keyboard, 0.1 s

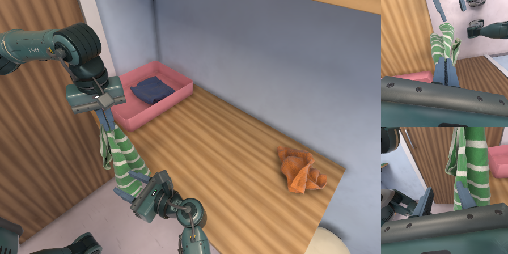R -168 513 275, -86 17 47, 48 -1 88, 48. L -203 375 364, -1 100 0, -92 0 -39, 3. Base. Camera 1475, 1 72 69, 100 -2 0

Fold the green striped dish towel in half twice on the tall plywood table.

R> a1 w1 x3 L> d1 w1 e2 x3
